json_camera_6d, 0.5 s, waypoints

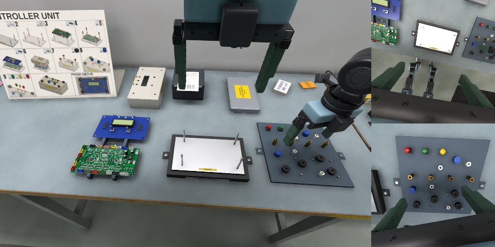R 333 36 497, -1 64 77, 98 -15 13, 110. L 55 -65 282, 0 64 77, 100 5 -4, 110. Base. Head 4 50. Camera 1291, 0 -64 -77
{"right": {"position": [0.333, 0.036, 0.497], "rotation": [-0.199, -0.752, 0.629, 0.980, -0.148, 0.133], "gripper": 0.110}, "left": {"position": [0.055, -0.065, 0.282], "rotation": [0.068, -0.764, 0.641, 0.998, 0.052, -0.045], "gripper": 0.110}, "base": [0.000, 0.000, 0.000], "head": [0.071, 0.871]}

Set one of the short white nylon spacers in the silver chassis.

{"right": {"position": [0.331, 0.043, 0.505], "rotation": [-0.194, -0.755, 0.627, 0.981, -0.141, 0.133], "gripper": 0.067}, "left": {"position": [0.055, -0.065, 0.282], "rotation": [0.068, -0.764, 0.641, 0.998, 0.052, -0.045], "gripper": 0.110}, "base": [0.000, 0.000, 0.000], "head": [0.070, 0.871]}
